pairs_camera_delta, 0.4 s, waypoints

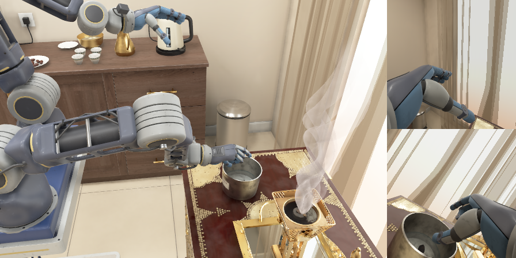R 147 99 1069, 62 44 65, 78 -44 -45, 42, tips 12 2 105, 13 76 106, 5 37 62, -8 34 55. L -53 -277 910, 85 50 15, -38 80 -47, 81, tips 13 10 103, 18 -89 104, 3 -89 105, -11 -90 102. Camera 833, 0 -82 -57

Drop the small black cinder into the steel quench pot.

R: position x=-60 y=-40 z=-61 rotation rx=+0.0 ry=+0.0 rz=+0.1 grip=+1 thumb thumb_x=+0 thumb_y=+0 thumb_z=+0 index index_x=+0 index_y=+0 index_z=+0 middle middle_x=+0 middle_y=+0 middle_z=+0 ring ring_x=+0 ring_y=+0 ring_z=-1 | L: position x=+0 y=+0 z=+0
